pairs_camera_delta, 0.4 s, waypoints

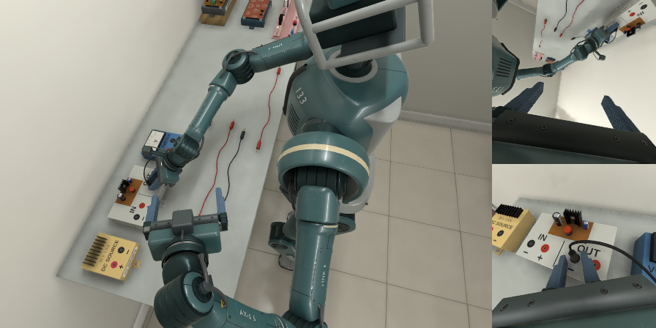R -310 62 966, -65 53 54, -26 -83 49, 26. L -113 67 563, -14 -56 82, -99 11 -10, 110. Base. Camera 909, -5 -51 -86

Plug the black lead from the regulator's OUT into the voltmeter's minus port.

R: position x=+15 y=-11 z=-7 rotation rx=+0.0 ry=+0.1 rz=+0.0 | L: position x=-2 y=+0 z=+21 | base forward=+0 left=+0 turn_left=+0.0
